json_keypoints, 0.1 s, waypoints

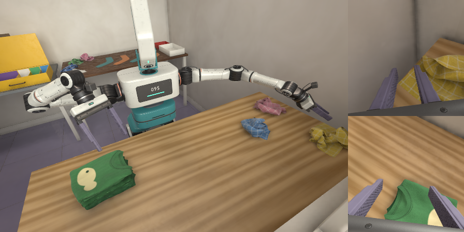R 420 -275 1010, 52 24 -82, 42 -91 0, 100. L 617 797 867, 59 61 -53, 72 -70 0, 36. Base. Camera 960 -233 1450, -75 31 -59, 42 91 -6
{"right": {"points": [358.1, -304.0, 1108.3, 395.1, -220.6, 1009.8, 445.8, -329.6, 1010.0]}, "left": {"points": [545.8, 723.9, 931.0, 637.0, 777.0, 867.5, 596.7, 816.2, 867.3]}, "base": [0.0, 0.0, 0.000]}

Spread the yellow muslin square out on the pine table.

{"left": {"points": [547.4, 725.8, 925.9, 638.5, 778.0, 861.4, 598.5, 817.5, 861.3]}}
